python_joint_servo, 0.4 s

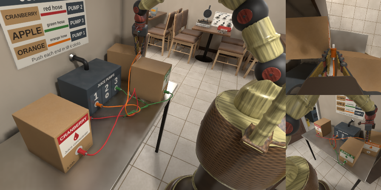R joints 2 45 1 78 -13 51 68, 777 -74 251, 9 -18 -98, -89 -46 1, 19. Torso joints 358. Base. Camera 36 769 686, 51 -64 -58, -74 -67 9
arm.servo_j([0.034, 0.786, 0.015, 1.357, -0.232, 0.896, 1.191])
arm.gripper.move(0.019)
torso.move(0.358)
base.move(0.000, 0.000, 0.000)

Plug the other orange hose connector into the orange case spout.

arm.servo_j([0.048, 0.792, 0.014, 1.347, -0.230, 0.896, 1.171])
arm.gripper.move(0.000)
